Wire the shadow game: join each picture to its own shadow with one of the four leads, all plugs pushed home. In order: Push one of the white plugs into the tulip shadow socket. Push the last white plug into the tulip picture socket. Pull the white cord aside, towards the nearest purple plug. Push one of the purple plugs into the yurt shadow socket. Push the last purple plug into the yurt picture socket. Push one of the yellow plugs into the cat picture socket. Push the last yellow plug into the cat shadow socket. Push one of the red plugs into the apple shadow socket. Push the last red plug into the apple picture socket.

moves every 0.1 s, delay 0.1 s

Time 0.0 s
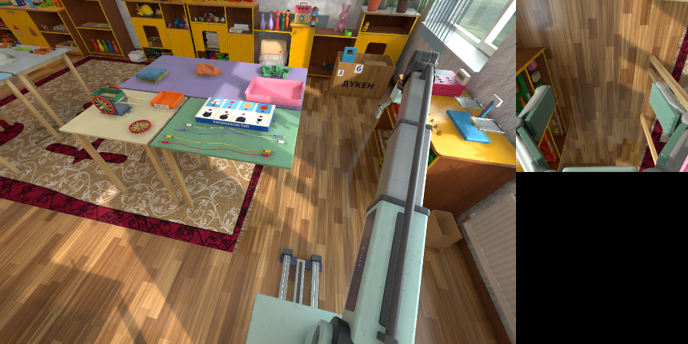C549 R641633441500600500402500521096e630582419

hold
R500498500
R500493500e500493500
R500485500e500485500
R500477500e500477500
R500470500e500470500
R500466500e499467501
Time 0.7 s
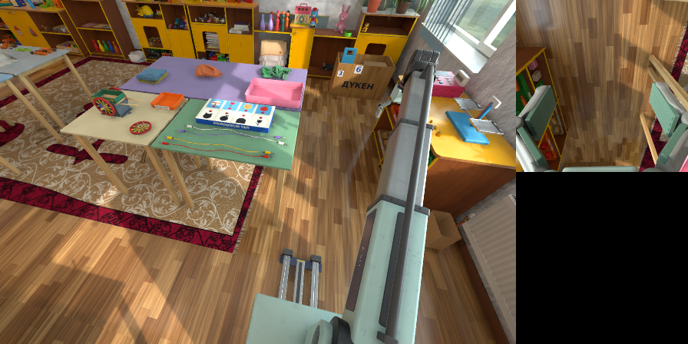C549 R641626438500600500403500522096e630574416

R500468500e500468500
R500471500e500471500
R500473500e500473500
R500473500e500473500
R500473500e500473500
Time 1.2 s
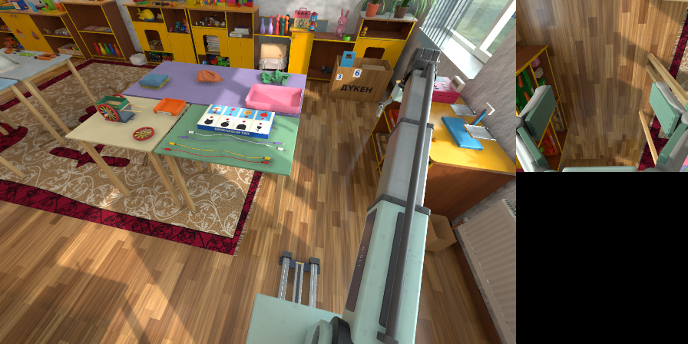C549 R640625438500600500403500523096e630573416

R500473500e500473500
R500474500e500474500
R500475500e500475500
R500475500e500475500
R500477500e500476500
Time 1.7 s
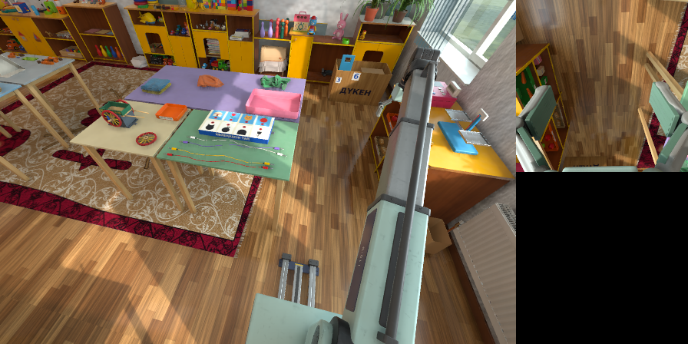C547 R638621438500600500403500523096e627569416

R500481500e500480500
R500488500
hold
hold
hold
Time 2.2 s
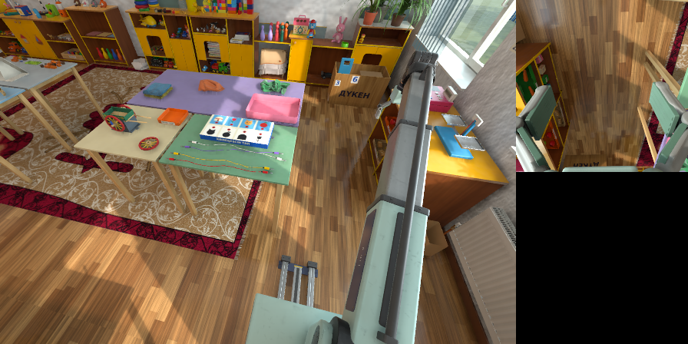C548 R641632442500600500402500522096e631581420

hold
B503500503
B510500512
B519500523
B527500533
B536499542
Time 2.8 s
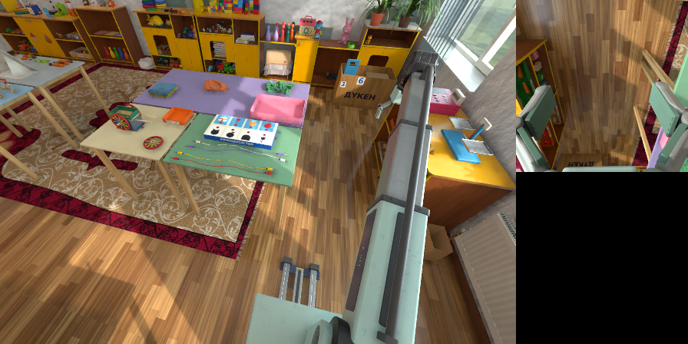C548 R637632447500600500402500519096e624581428

B544497550
B550494558
B556492565
B561489570
B563484573
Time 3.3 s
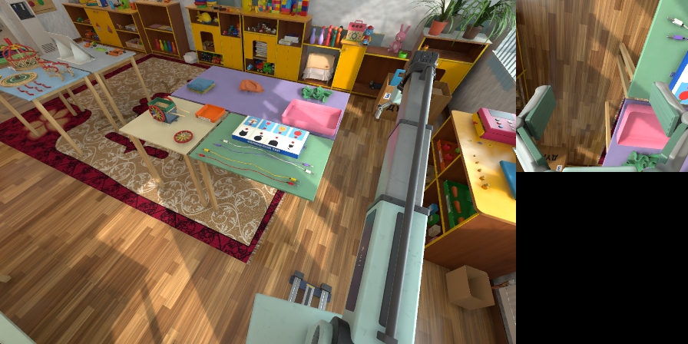C548 R634629457500600500401500517096e621578440

R501500500 B564481575
B563477576
B561473575
B557471572
B552470568
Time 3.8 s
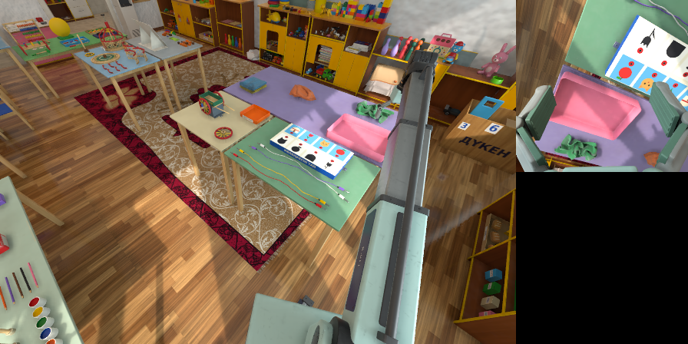C549 R634631449500600500401500517096e621580431

B545470563
B538471556
B532474549
B525478540
B518483530
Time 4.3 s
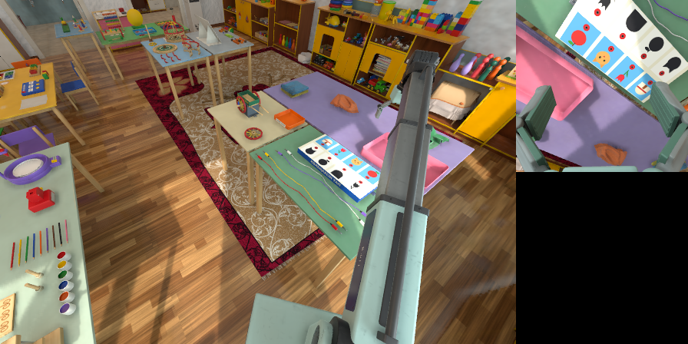C549 R637628443500600500402500519096e625577422

B512489520
B505495510
hold
hold
hold
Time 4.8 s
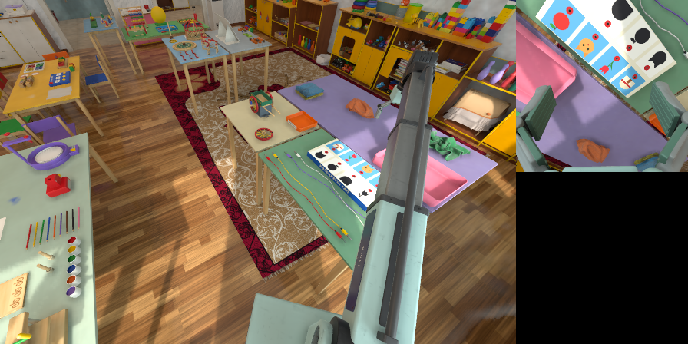C548 R643625440500600500403500523096e632574418

hold
hold
hold
hold
R499508494498498500496
R497517487495496499488
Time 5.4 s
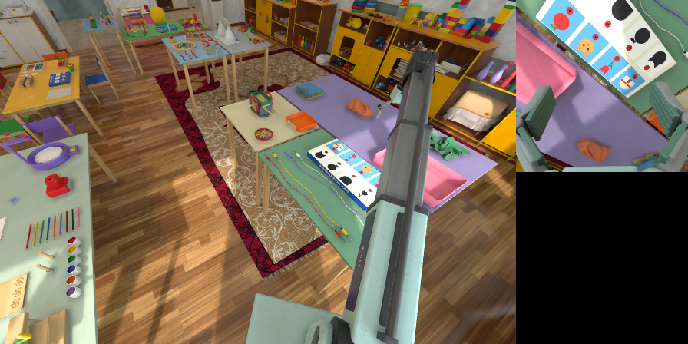C548 R643625440500600500403500523096e632575418

R494530476492494499500
R492540468489492499486
R491548462487490499500
R490551460486489498492
R490552459486489498500
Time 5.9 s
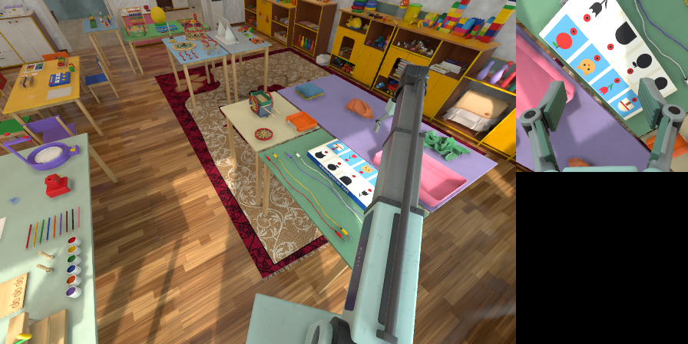C548 R640639429502599487401504512073e628589414

R490550460486489498497
R492542465488491499500
R494532473490493499500
R496519484
hold
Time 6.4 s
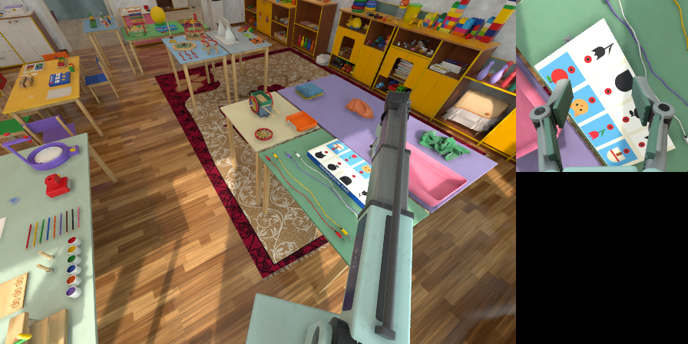C548 R637657415507595471400507498064e622606409

hold
hold
hold
R499506496498499500497
R498513490496497500491
R496525480493495499500
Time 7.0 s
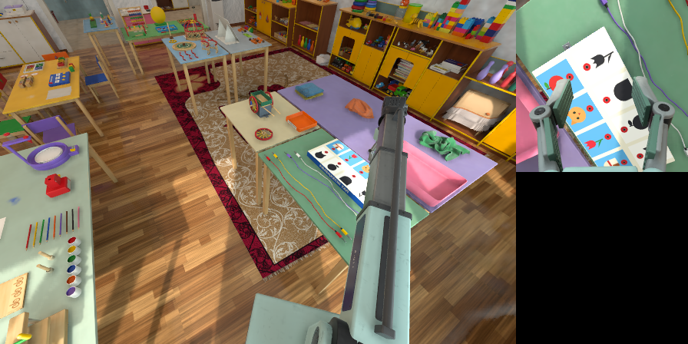C548 R636659413507595469400507497064e622608408

R494535472491493499487
R491544465488491498500
R490549461487489498493
R489551459486489498500
R490552458486489499494
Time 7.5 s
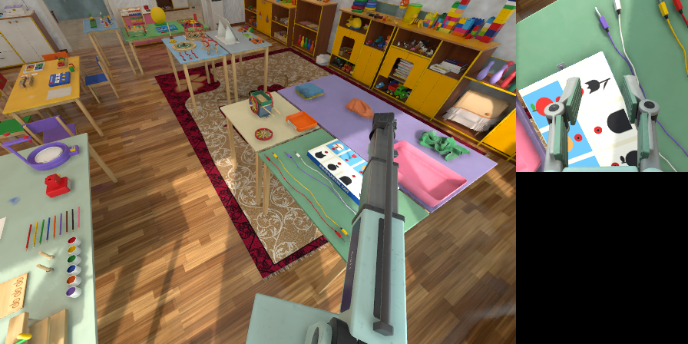C548 R633675401514589457402507484041e615626402

R490552458485489499500
R491553458485489498496
R491553458485489498500
R492552459486489498500
R494549461487489499500
